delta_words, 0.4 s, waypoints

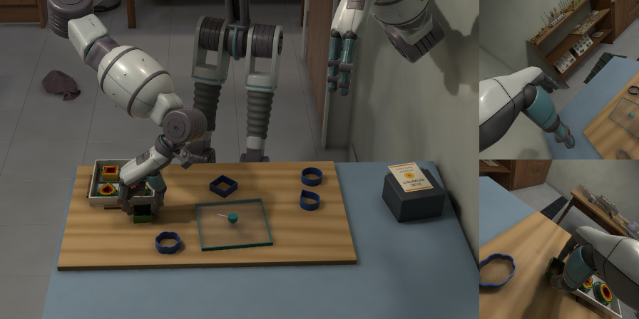R -231 1250 1538, 0 100 0, -99 0 -10, 25, tips 21 26 153, 22 87 155, 9 54 82. L 219 798 1440, 0 100 0, 27 0 96, 119, tips 21 13 152, 30 -130 154, 6 -130 154. Base. Camera 2077, 1 58 81, 100 -1 0

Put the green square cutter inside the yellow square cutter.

R left 7 up 41 away 11 close 15t501506499i501494499m500501499 L right 0 B500500500
